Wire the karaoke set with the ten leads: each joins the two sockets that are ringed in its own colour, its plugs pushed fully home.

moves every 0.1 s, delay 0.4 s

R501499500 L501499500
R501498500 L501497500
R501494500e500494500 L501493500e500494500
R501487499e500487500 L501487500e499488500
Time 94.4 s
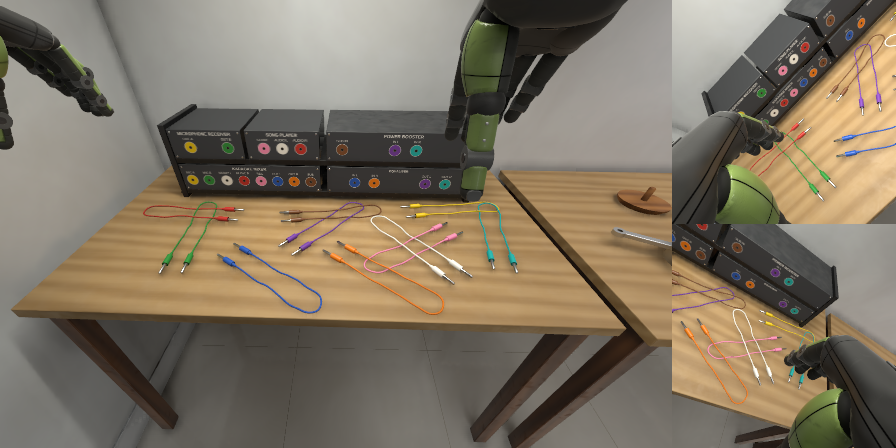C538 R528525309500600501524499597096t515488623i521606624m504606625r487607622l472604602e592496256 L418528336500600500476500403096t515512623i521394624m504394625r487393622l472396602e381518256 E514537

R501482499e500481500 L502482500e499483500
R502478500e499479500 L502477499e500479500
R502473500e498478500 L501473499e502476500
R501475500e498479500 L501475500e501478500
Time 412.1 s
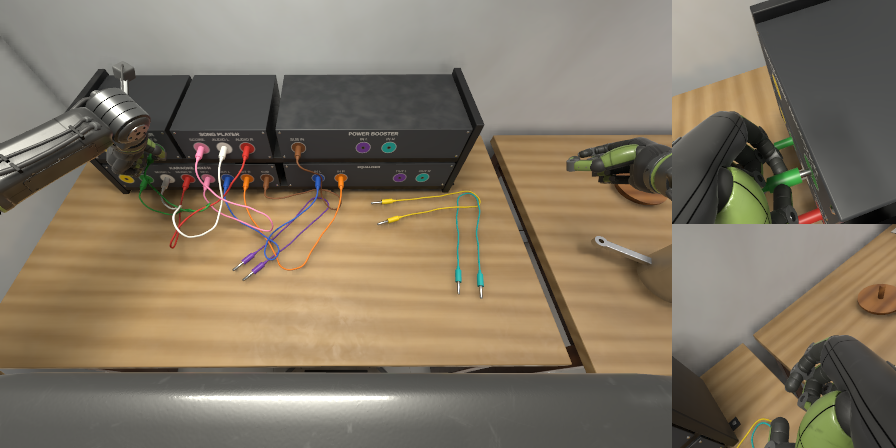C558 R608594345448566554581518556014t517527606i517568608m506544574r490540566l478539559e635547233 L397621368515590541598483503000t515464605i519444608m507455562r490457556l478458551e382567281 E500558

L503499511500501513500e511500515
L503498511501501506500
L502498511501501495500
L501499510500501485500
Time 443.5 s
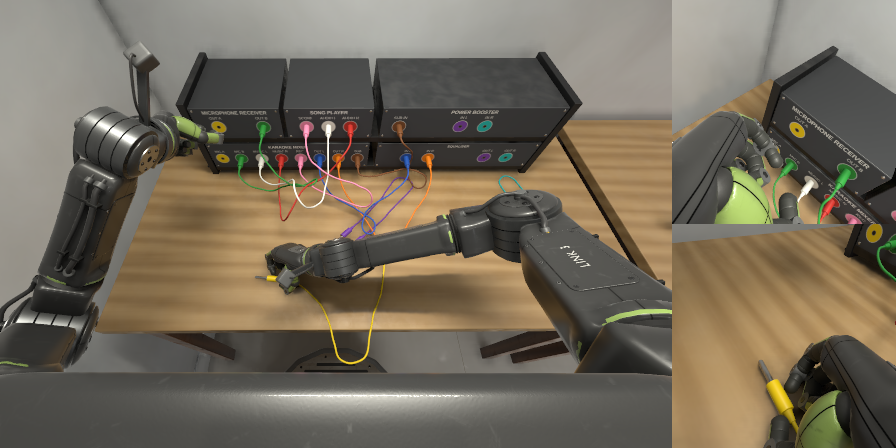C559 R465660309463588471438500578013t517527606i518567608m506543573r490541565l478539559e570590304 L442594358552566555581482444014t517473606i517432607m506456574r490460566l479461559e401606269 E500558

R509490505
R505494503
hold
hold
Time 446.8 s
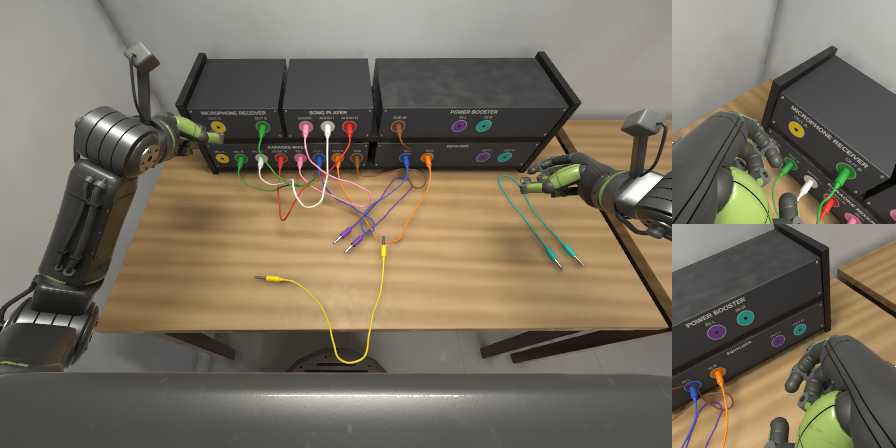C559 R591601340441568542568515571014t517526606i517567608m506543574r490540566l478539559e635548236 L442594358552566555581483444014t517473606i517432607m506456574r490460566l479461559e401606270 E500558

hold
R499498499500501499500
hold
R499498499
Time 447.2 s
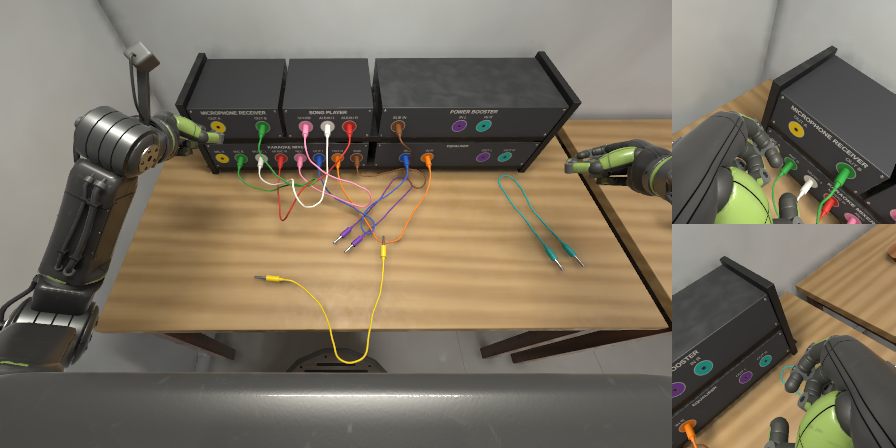C559 R607594344447565554580518558014t517526606i517567608m506543574r490540566l478539559e635547231 L442594358552566555581483444014t517473606i517432607m506456574r490460566l479461559e401606270 E500558

B501497500
B506488500
B512474501
B517462501
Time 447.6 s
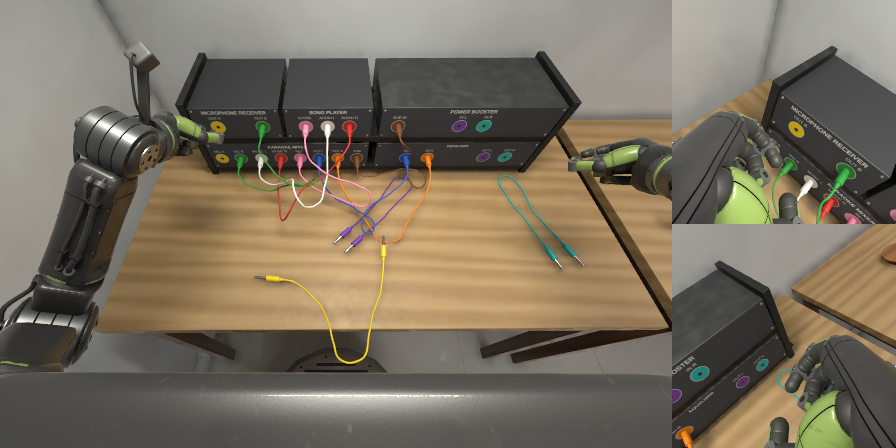C559 R608594344448565555581517556014t517526606i517567608m506543574r490540566l478539559e635547231 L442594358552566555581483444014t517473606i517432607m506456574r490460566l479461559e401606270 E500558

B520454501
B522450501
B522449501
B521453501
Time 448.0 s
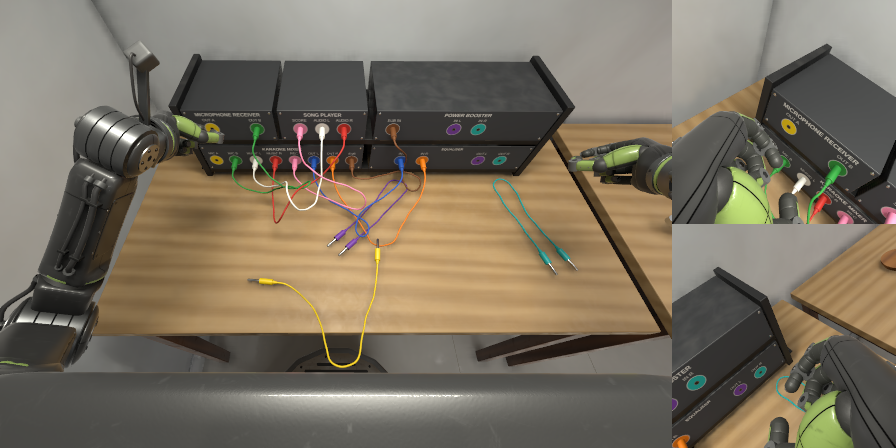C558 R609593344448566555581516556014t517526606i517567608m506543574r490540566l478539559e638547232 L443594358552565555581482444014t517473606i517432607m506456574r490460566l479461559e403606271 E500558

B517461501
B512473501
B506486501
hold
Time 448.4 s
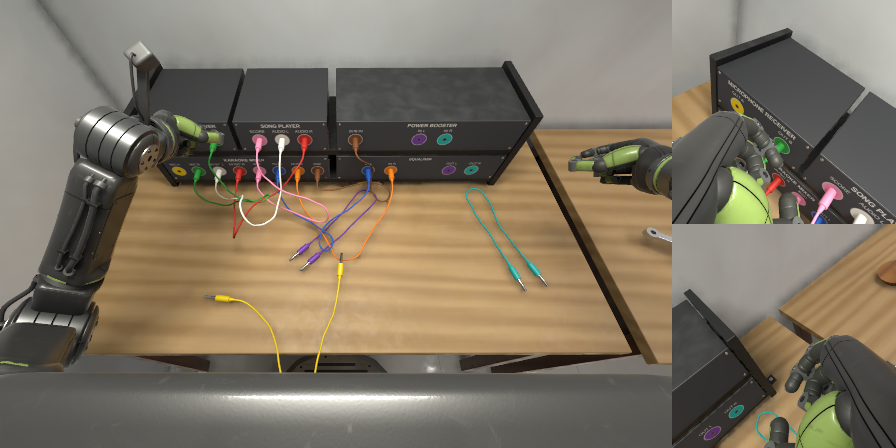C559 R608595344448565555581518556014t517526606i517567608m506543574r490540566l478539559e634547230 L442594358552566555581483444014t517473606i517432607m506456574r490460566l479461559e400606270 E500558

hold
hold
hold
hold
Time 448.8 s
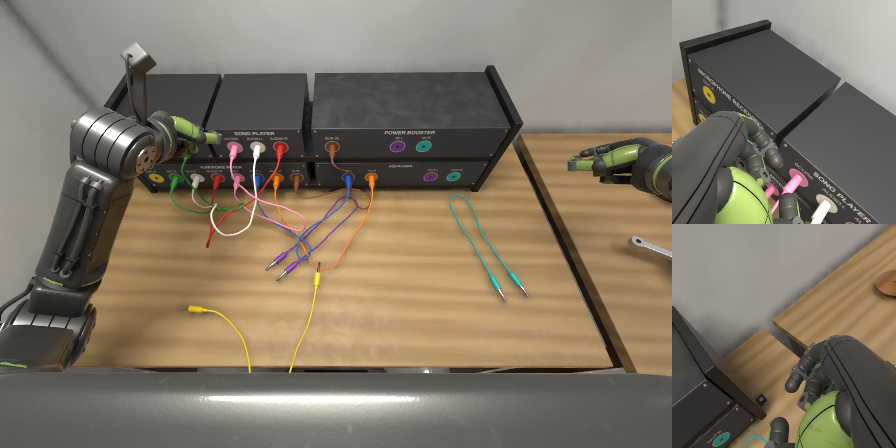C559 R606595343448565555581518556014t517526606i517567608m506543574r490540566l478539559e633547229 L441594357551566555581483444014t517473606i517432607m506456574r490460566l479461559e398606268 E500558

hold
hold
hold
hold
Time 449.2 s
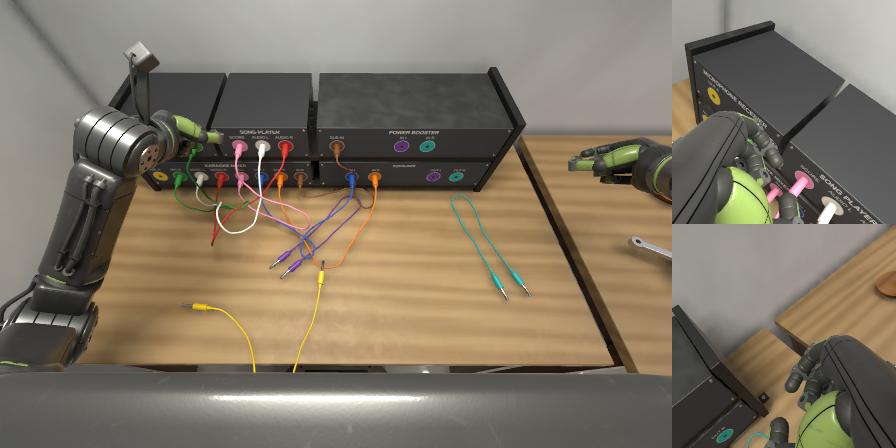C558 R608594344448565555581517556014t517526606i517567608m506543574r490540566l478539559e636547231 L442594358552566555581483444014t517473606i517432607m506456574r490460566l479461559e401606270 E500558

L498501496500505500500
L499504494500510501500
L498508490500518502500
L498511487500525502500
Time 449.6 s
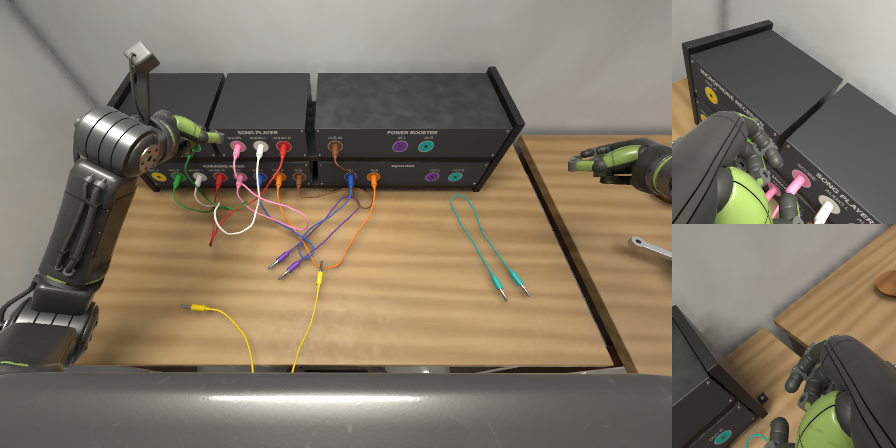C559 R608594344448565555581517556014t517526606i517567608m506543574r490540566l478539559e635547231 L442594358552566555581483444014t517473606i517432607m506456574r490460566l479461559e401606270 E500558

L497514484500529502500
L497514483500531502500
L497514483500532502500
L497514484501532502500
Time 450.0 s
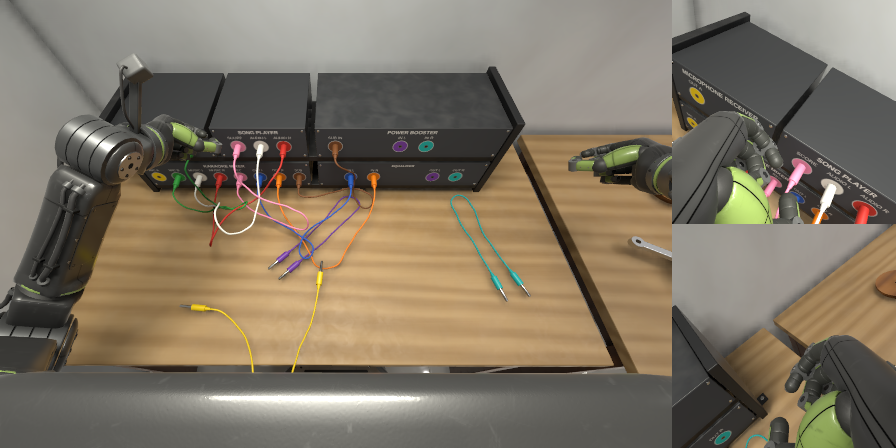C559 R608594344448565555581517556014t517526606i517567608m506543574r490540566l478539559e635547231 L442597355560567543568484429014t517473606i517432607m506456574r490460566l479461559e396605265 E500558

L497514484501532502500
L497513483501532502500
L497513483502532502500
L497514483502532502500
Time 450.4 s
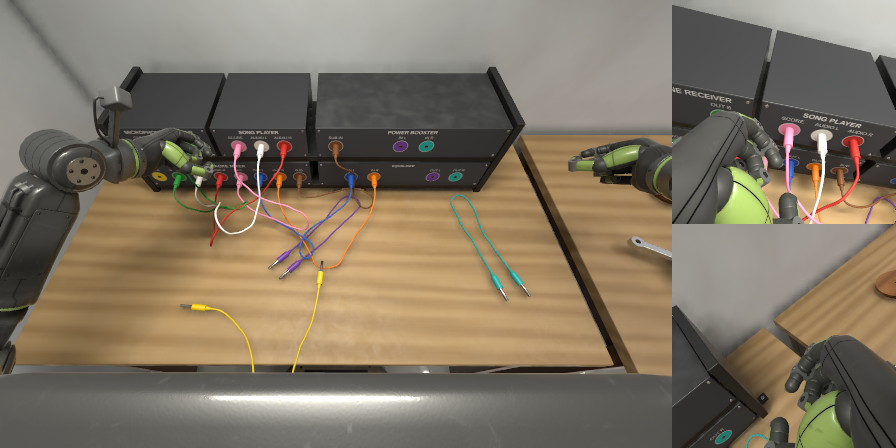C559 R608594344448565555581517556014t517526606i517567608m506543574r490540566l478539559e635547231 L442604347571570511529485405014t517473606i517432607m506456574r490460566l479461559e386598254 E500558

L498514483502533502500
L498513483503533501500
L497514483503532501500
L497514483503532501500
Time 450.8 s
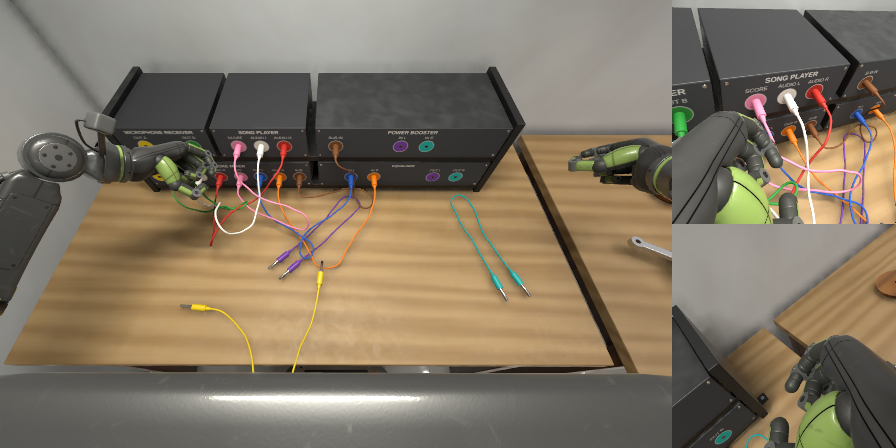C559 R608594344448565555581517556014t517526606i517567608m506543574r490540566l478539559e635547231 L441610338566572479483488402014t517473606i517432607m506456574r490460566l479461559e383594254 E500558

L497514482503532501500
L497514482503532501500
L498514482503532501500
L498514483503532500500e506494519
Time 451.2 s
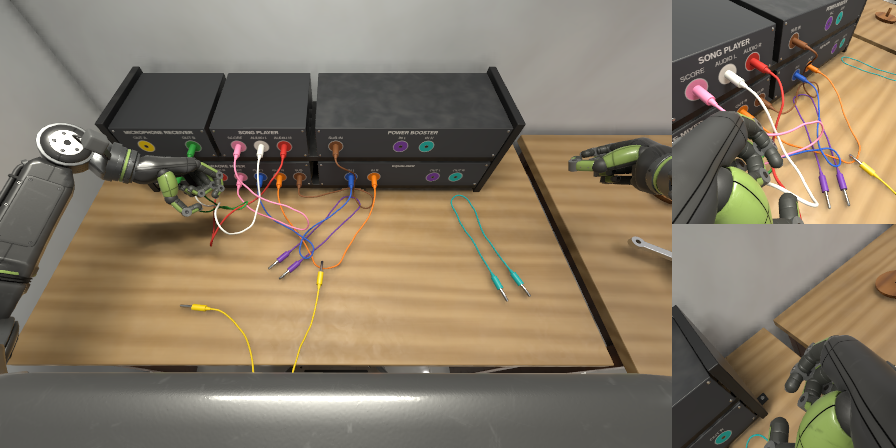C559 R608594344448565555581517556014t517526606i517567608m506543574r490540566l478539559e635547231 L439616331551574456444490418014t517473606i517432607m506456574r490460566l479461559e386595261 E500558

L498514482502532500500e501486518
L497513482502531500500e499483517
L497513482503531499500e500484516
L497514481503531498500e501487515
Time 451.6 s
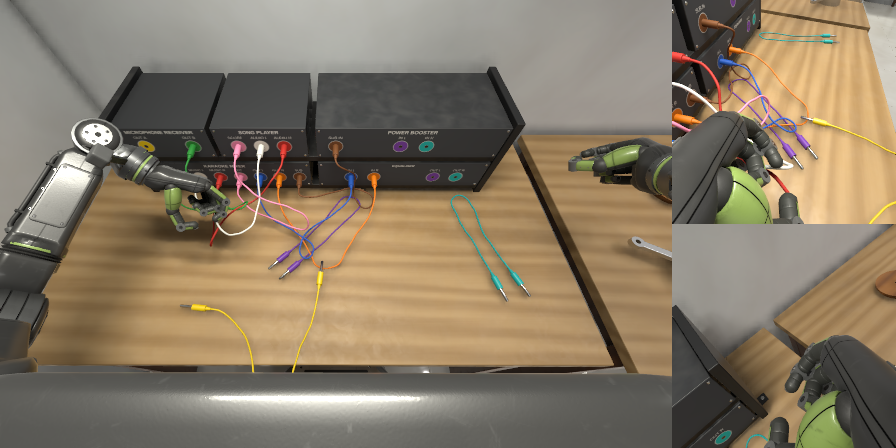C559 R608594344448565555581517556014t517526606i517567608m506543574r490540566l478539559e635547231 L437623323524576440412492454014t517473606i517432607m506456574r490460566l479461559e390595270 E500558

L497514481502532498500e502487515
L497515481502532499500e502486515
L498514481502531498500e503486514
L498514481501531498500e504487513
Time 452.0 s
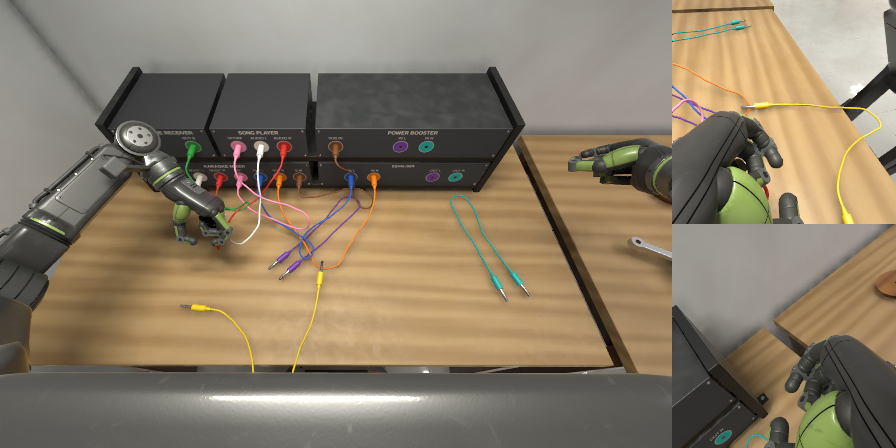C559 R608594344448565555581517556014t517526606i517567608m506543574r490540566l478539559e635547231 L435630314492579439400494506014t517473606i517432607m506456574r490460566l479461559e390589277 E500558

L497515481501532498500e505487514
L497516481501532497500e505487514
L497515481501531497500e506488514
L497516482500531498500e508495511
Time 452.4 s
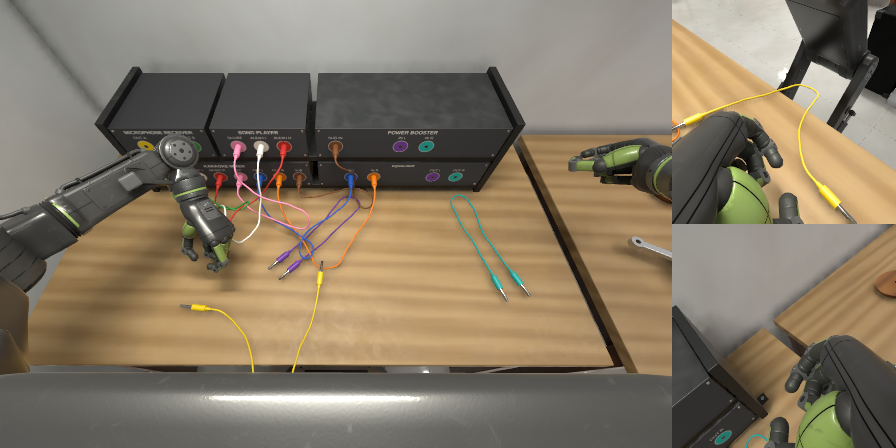C559 R608594344448565555581517556014t517526606i517567608m506543574r490540566l478539559e635547230 L433637306466581451414496552014t517473606i517432607m506456574r490460566l479461559e391583283 E500558

L497516482499531498500e510497511
L497516482499531497500e509498509
L497515483500530497500e509499508
L497514485500527498500e509499508
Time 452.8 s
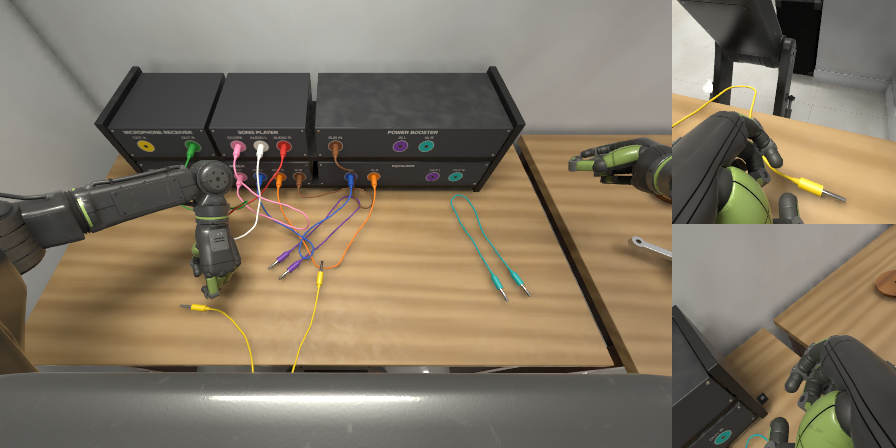C559 R608594344448565555581517556014t517526606i517567608m506543574r490540566l478539559e635547230 L431643300451583473449497586014t517473606i517432607m506456574r490460566l479461559e393577289 E500558

L498510489500520499500e507501506
L498506492499513499500e504502503
L499503496499506499500
hold
